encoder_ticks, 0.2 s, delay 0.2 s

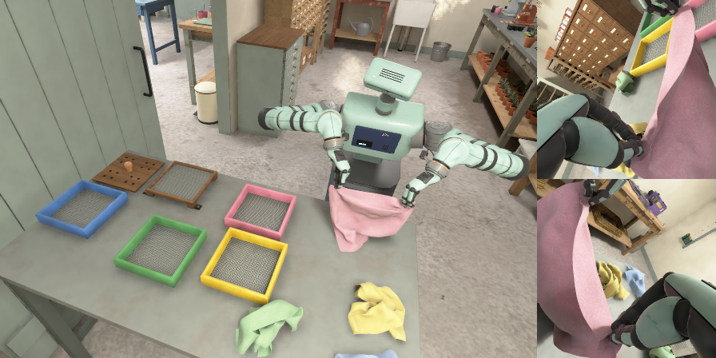R joints 104 66 -53 108 105 -85 51, 584 -102 209, 17 0 -99, 75 65 13, 0, tips 10 34 105, 15 41 105, 4 43 106. L joints 104 68 -54 106 106 -82 47, 595 119 208, 16 0 -99, -75 65 -12, 0, tips 16 -40 104, 17 -48 105, 4 -33 101. Torso joints 110. Base. Camera 1404 -91 858, -74 -22 -63, -32 94 4
3229,2802,1449,3277,3239,1084,2632,0,10,34,105,15,41,105,4,43,106,3232,2827,1430,3253,3254,1117,2578,0,16,-40,104,17,-48,105,4,-33,101,110,0,0,2048

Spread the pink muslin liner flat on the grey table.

3265,2783,1468,3179,3247,1072,2556,0,14,54,97,17,29,100,4,37,103,3285,2787,1438,3165,3258,1090,2538,0,17,-67,87,16,-27,95,4,-30,99,110,0,0,2048
